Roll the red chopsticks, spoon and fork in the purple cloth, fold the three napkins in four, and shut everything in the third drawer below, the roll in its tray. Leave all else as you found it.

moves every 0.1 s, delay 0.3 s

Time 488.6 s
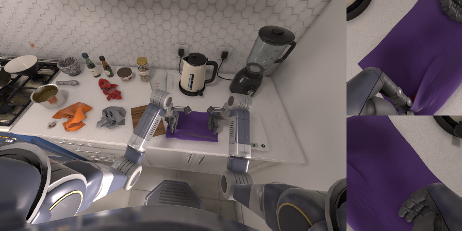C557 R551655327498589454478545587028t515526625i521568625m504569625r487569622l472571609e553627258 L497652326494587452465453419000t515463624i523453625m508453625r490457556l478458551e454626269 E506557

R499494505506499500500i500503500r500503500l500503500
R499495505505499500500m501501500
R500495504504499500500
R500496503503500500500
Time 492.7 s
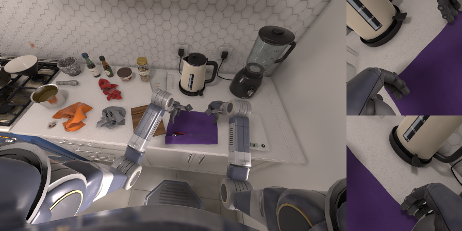C557 R553652346500600496487504599054t515512625i521582625m504581625r487582622l473584609e552628251 L500650343498598481466481408051t514486624i524420625m506420625r490460566l478460559e454626269 E506557

R499504501502501500500 L502506510506500500500
R499506500 L501507506504500499500t500501500
R500507499 L500507503
R500507499 L500507500
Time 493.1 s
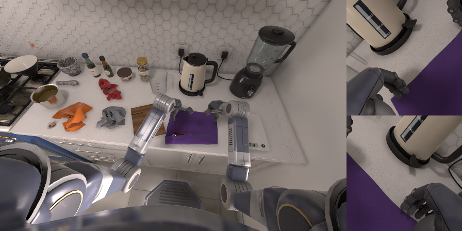C557 R553653348500600499488501599054t515512625i521582625m504581625r487582622l473584609e552628251 L502653351499600495468495405054t515488624i524419625m506419625r490460566l478460559e453627267 E506557

R500507499 L500507499
R499506499 L500507499
R499504499 L500505499
R500503499 L499503499
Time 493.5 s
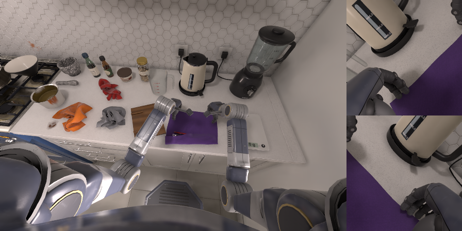C557 R553656348500600500489500599054t515512625i521582625m504581625r487582622l473584609e552628249 L502656353500600499468499405055t515488624i524419625m506418625r490460566l478460559e453627266 E506557

hold
R500500499
hold
hold
